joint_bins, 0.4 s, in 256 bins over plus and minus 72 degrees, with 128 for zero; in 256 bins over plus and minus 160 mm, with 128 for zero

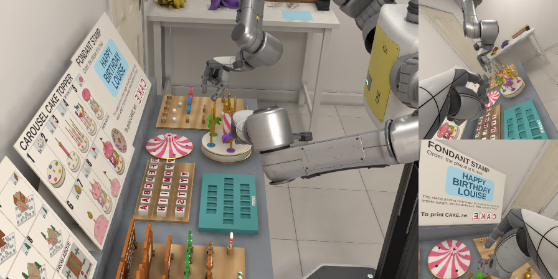R joints 120 32 -113 109 -108 83 -30, 584 -64 1102, 30 -1 -95, 69 -69 22, 12, tips 15 31 134, 17 71 136, 7 47 80, -10 44 71. L joints 89 101 -111 115 -12 42 82, 489 300 1137, 9 -33 -94, -25 91 -34, 0, tips 27 -85 102, 31 -119 131, 5 -44 70, -10 -41 63. Torso joints 787. Base. Camera 559 1314 1768, 1 -86 -51, -100 -3 3

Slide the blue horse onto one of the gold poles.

120 159 111 140 82 87 104 29 128 128 128 128 128 128 128 128 128 128 128 128 128 128 128 128 128 129 128 0 128 128 128 128 128 128 128 128 128 128 128 128 127 128 128 128
